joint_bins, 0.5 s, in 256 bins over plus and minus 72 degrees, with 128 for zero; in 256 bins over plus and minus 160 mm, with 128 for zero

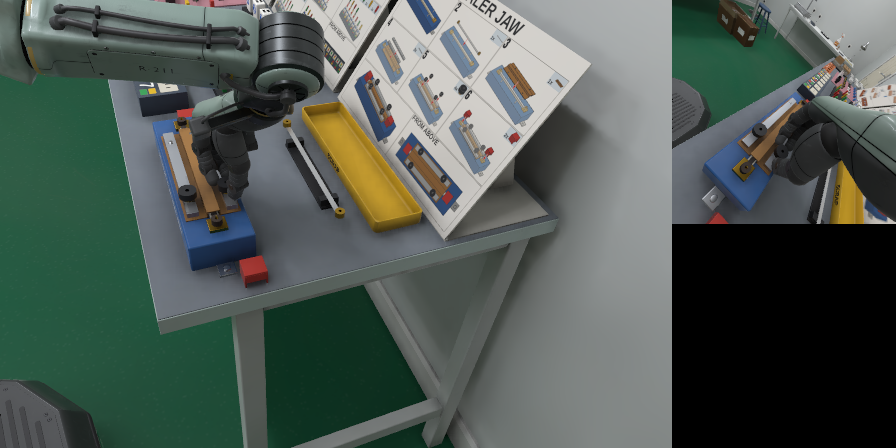R joints 24 32 52 32 -102 -117, 582 -116 877, 0 -1 -100, -9 100 -1, 22, tips 19 37 148, 31 77 149, 8 79 150, -13 51 68. Torso joints 791. Base. Camera 375 -690 1361, 42 61 -68, 86 -51 7

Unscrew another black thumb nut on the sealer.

133 99 173 133 160 199 50 128 128 128 128 127 128 128 128 128 128 127 129 128 128 128 128
